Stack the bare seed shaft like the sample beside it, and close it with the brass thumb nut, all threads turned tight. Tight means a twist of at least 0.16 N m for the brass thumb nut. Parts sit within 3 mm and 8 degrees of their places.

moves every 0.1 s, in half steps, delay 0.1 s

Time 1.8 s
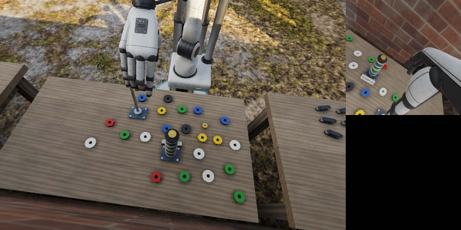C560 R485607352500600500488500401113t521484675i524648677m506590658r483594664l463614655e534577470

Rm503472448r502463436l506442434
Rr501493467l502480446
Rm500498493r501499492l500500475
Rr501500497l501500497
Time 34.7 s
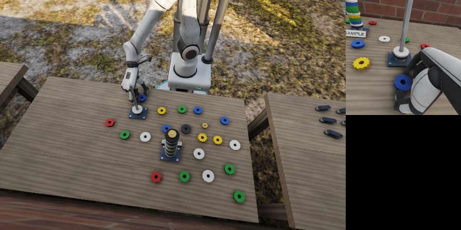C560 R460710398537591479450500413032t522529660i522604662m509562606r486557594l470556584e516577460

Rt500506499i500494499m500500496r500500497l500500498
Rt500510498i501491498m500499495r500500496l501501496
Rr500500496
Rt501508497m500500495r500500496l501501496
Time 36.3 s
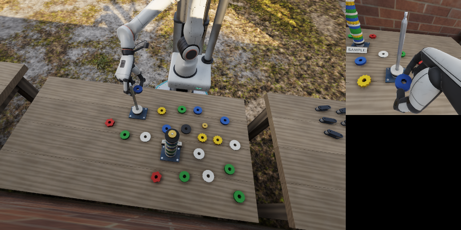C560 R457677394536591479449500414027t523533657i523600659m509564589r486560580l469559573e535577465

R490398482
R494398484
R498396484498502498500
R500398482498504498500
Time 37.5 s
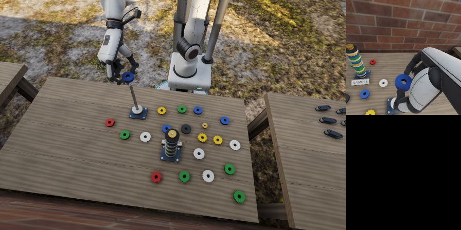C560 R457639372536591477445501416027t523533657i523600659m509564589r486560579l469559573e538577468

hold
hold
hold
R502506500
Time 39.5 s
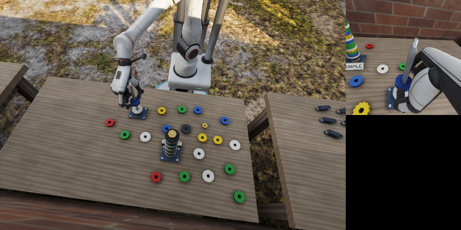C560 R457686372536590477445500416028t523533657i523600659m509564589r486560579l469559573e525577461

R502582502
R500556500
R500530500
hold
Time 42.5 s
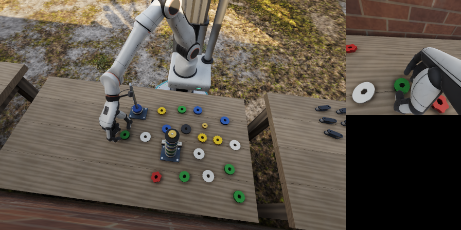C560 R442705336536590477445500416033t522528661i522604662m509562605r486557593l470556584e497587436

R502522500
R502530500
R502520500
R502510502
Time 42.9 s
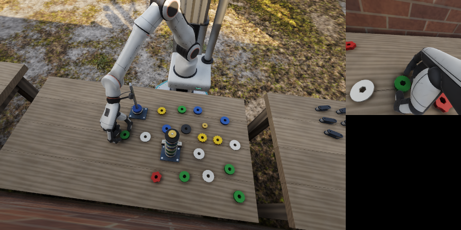C560 R443710336536590477445500416033t522528661i522604662m509562605r486557594l470556584e495589434

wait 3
Rt500503496i500499499
Rt499503499i500497499m500500499r500501499
Rt500507499i501493498m500500496r500501496l501500497
Rt500509499i501490497m500499495r500500496l501501496
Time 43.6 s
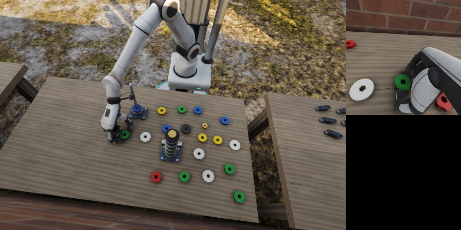C560 R443710336536590477445500416029t522532659i522602661m509562604r486557592l470556584e495589434

Rm500500495r500500496
Rm500500495r500500496l501501496
Rt501508498m500500496r500500496
Rt502508497i501493497m500500496r499501496l500501497
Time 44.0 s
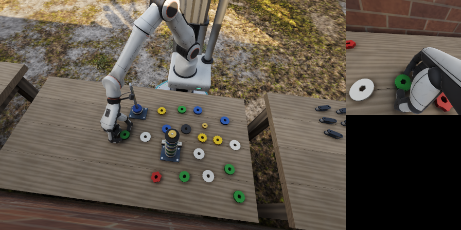C560 R443710336536590477445500416027t522533659i523600661m509562597r486557587l470557578e495589434

R500494500m500500496r499501496l500501497
R500490500m500500496r499501496l500501497
R502472502m500500496r500501496l500501497
R506444504m500501496l500501497
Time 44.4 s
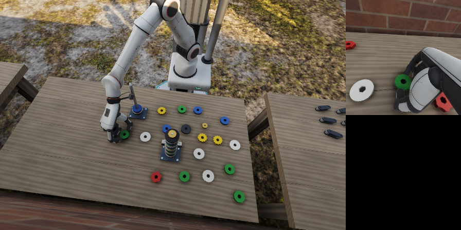C560 R443706336536590477445500416026t523533658i523601660m509562592r486558582l469559574e496588435

R510418506500496500500
R512400508500494500500m500502498r500502498
R514394510500492500500
R516392514500490500500
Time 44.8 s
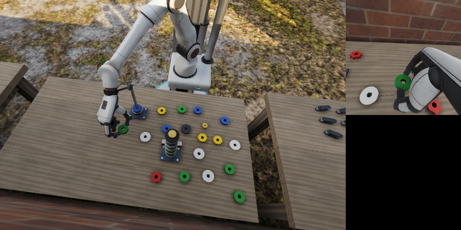C560 R445685337536591478449499414027t523533658i523601660m509564589r486560580l469559573e504583442

R514390518500488500500
R510390520502486498500
R506396524502484498500
R504396530500482498500
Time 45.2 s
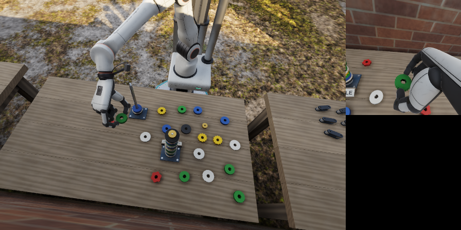C560 R447664341537591481456499410027t523533658i523601660m509564589r486560580l469559573e511580448

R508396536500486498500
R514398540502492498500
R520410552502494498500
R527426568500490498500
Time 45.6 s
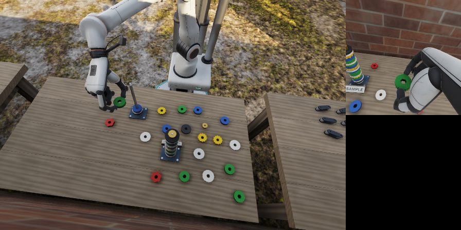C560 R451641352539591484463499407027t523533658i523601660m509564589r486560580l469559573e517578454

R529448582500484498500
R529470588502480498500
R523496576502480498500
R514520550502484498500
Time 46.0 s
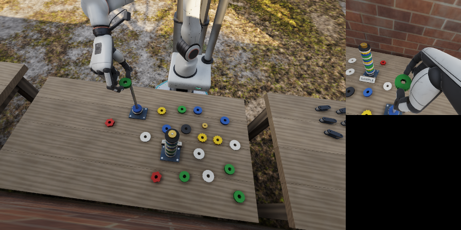C560 R456636370540591488475498403027t523533658i523601660m509564589r486560580l469559573e525577461

R506526528
R502514510
R500504502502498498500
hold
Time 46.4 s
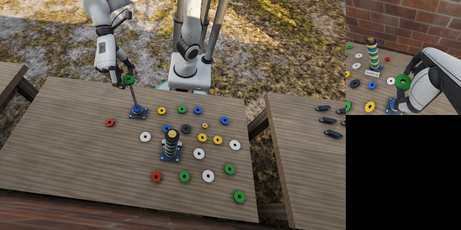C560 R457639372541591490477500403027t523533658i523601660m509564589r486560580l469559573e524577461

hold
R502506502
R504510502
R504512502
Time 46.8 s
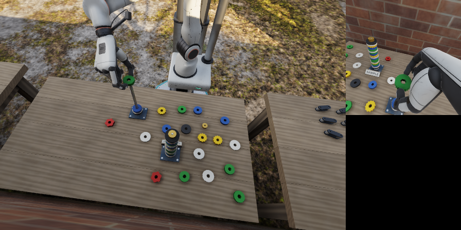C560 R457641372542590490477500403027t523533658i523601660m509564589r486560580l469559573e524577461

R502514502
R500520502500502500500
R500524500
R502528500
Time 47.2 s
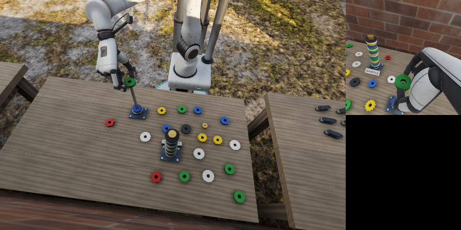C560 R457645372542590490477500403027t523533658i523601660m509564589r486560580l469559573e524577461

R502534500
R502552502
R500570500
R500580500
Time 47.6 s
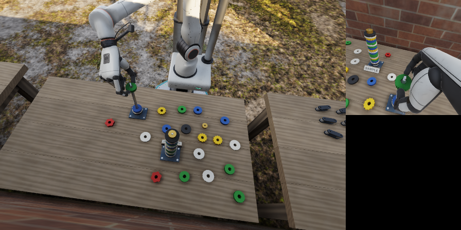C560 R457659372542590490477500403027t523534657i523601660m509564589r486560580l469559573e522577459

R502580500
R502582502
R502582502
R502582500
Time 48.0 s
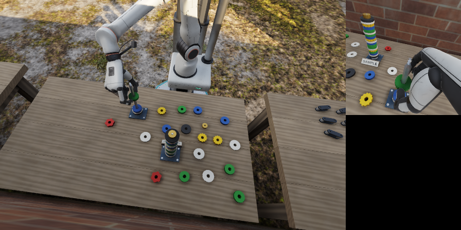C560 R457674372542590490477500403027t523534657i523601660m509564589r486560580l469559573e517578457

R502582500
R502580502
R502574502
R502554500
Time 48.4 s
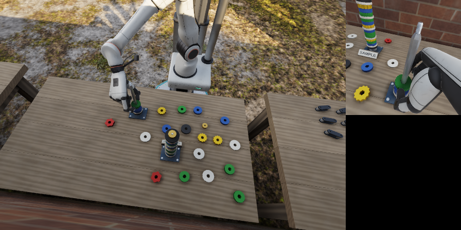C560 R457692372542590490477500403027t523534657i523601660m509564589r486560580l469559573e510579453

R502530500
R502510502
hold
hold
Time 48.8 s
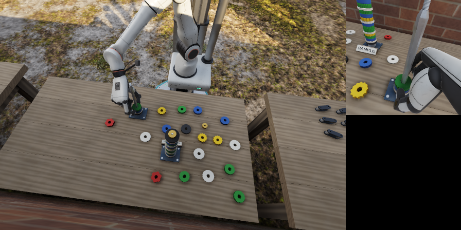C560 R457696372542590490477500403027t523534657i523601659m509564589r486560580l469559573e508580452

Rt499507498r499501499
hold
Rt500505498i501494498
R500502500t500502500i500498500r501500500
R496498502t501500501i500500501
R476478506t498500502i499501504
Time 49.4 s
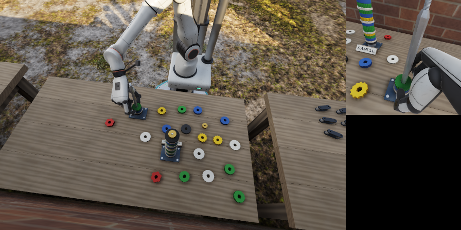C560 R457695372542590490477500403029t523533657i523601660m509564589r487560579l469559573e508580452

R458452510t497499503i499501503
R458420510500498500500t500499503
R470400508500496500500t499497503i500501500m500498507r499500504l501497504
R486390506500496500500i500502500m500499508r499498505l501496505
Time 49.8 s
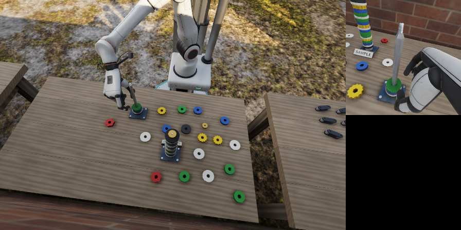C560 R448677374541590490478499402030t521531661i522603663m509563593r486560582l469557575e509579454

R498390502502496500500t500497501m500500508r499497510l500499506
R508390498502494500500t501498500m500500509r500499506l500499504
R516390496500492498500t501499499r500500505
R530394492500490498500m500499506r500500503l501500502
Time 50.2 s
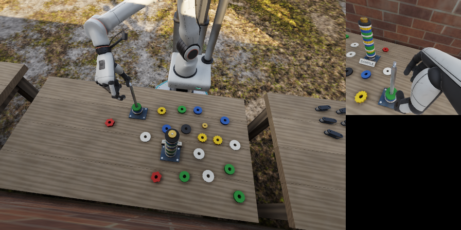C560 R450654374541591492482500402033t522529661i522604663m509562603r486558589l469556580e516578457

R546406486500488498500r500499504l501500502
R564432477500484498500r500500503l501500502
R578464475500480498500r500500503l500500502
R592496471500480498500l500500503
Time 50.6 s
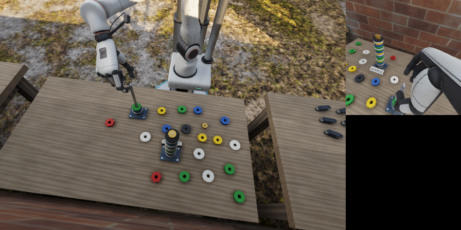C560 R465642369542591498495500400033t522529661i522604663m509562605r486558593l469556582e522577459

R602520469500478498500
R600536469500478498500
R598544471500478498500
R596548473498480500500
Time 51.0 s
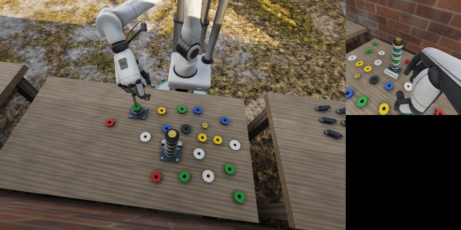C560 R484648364542591505509501400033t522529661i522604663m509562605r486558594l469556584e526577461

R598550475498480500500
R594548475498480498500
R594550473498482498500
R592554471498482498500
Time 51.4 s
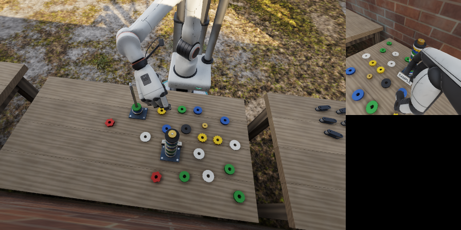C560 R505660358541591511525501403033t522529661i522604663m509562605r486558594l469556584e528576461

R590556469498482500500
R588560465498484500500
R584562463498486498500
R580566461498488498500
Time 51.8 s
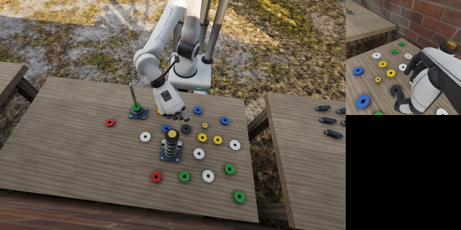C560 R526674350539591518539501408033t522529661i522604663m509562605r486558594l469556584e525577454

R574568459498490498500
R574572455498490498500
R568572455496492500500
R566576455496492500500
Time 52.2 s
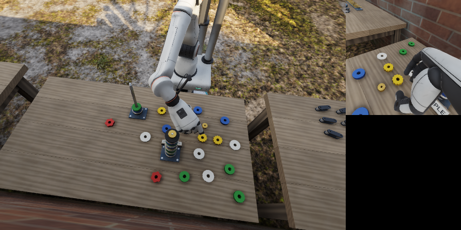C560 R542690340537590521547501412033t522529661i522604663m509562605r486558594l469556584e523580441

R558576459496494498500
R540568470498496498500
R524558482
R510530492496502500500
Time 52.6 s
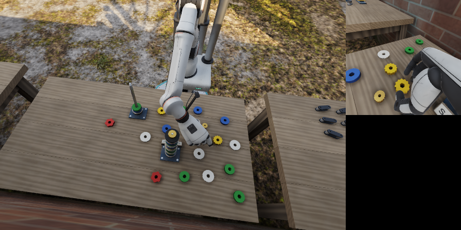C560 R550704334537590523550501414033t522529661i522604663m509562605r486558594l469556584e522585427

hold
hold
R498500500
R498502500
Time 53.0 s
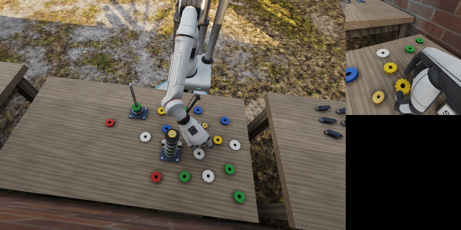C560 R550705334537590521550500413033t522529661i522604663m509562605r486558594l469556584e522585427

R498516500
R496530500
R496528500
R498514502
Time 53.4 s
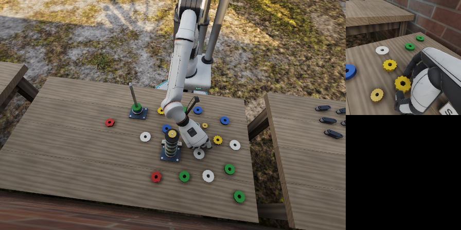C560 R549710333537590521550500413033t522529661i522604663m509562605r486558594l469556584e521586423

R500506502
hold
Rt500499501i500501500
hold
Rt500502496i500498495
Rt500502500i500498500r500500499
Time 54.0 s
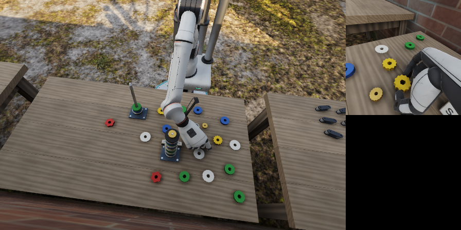C560 R549711333537591522550501413031t523530659i522603660m509562605r486558594l469556584e521587423

Rt500507499i501494499m500500497r500500496l501500497
Rt500510498i501491498m500499495l501501496
Rr500500496
Rm500500495r500500496l501501496
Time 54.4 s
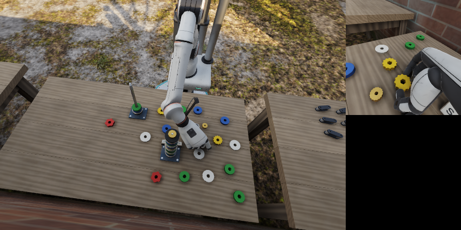C560 R550711333537590521550500413026t522533658i523600660m509561600r486558590l470557581e521587423

Rt501508498m500500495r500500496
Rr500500496l501501497
R498496502t502508497m500500496r500501496l500501497
R498492502i501493497m500500496r499501496l500501497
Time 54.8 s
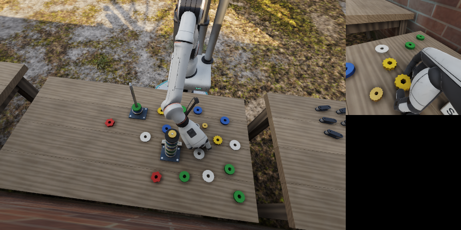C560 R549711333537590521550500413026t523533658i523600660m509561595r486558585l470558577e521587423

R498484504
R488462508500504500500i501492497m500501496r499501496l500501497
R474440516500512500500
R456428528500520500500
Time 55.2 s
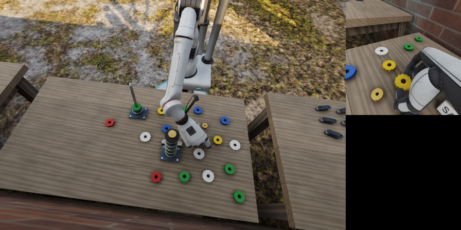C560 R546701336538590518544500410026t523533657i523600659m509562590r486559581l469559573e522583430

R440426537500526500500t500507498m500502498r500502498l500500499
R430430541500530500500
R424432543502530500500
R422434541502526500500
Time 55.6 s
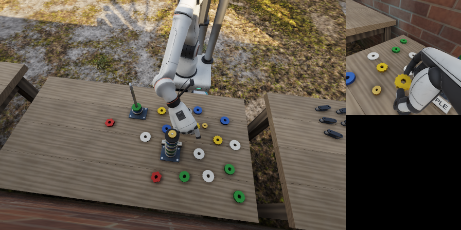C560 R530686344542590509522499403027t523533657i523600659m509564589r486560579l469559572e525578450

R420436539502522500500
R420436537502518502500
R420436533502514502500
R420432529504508502500
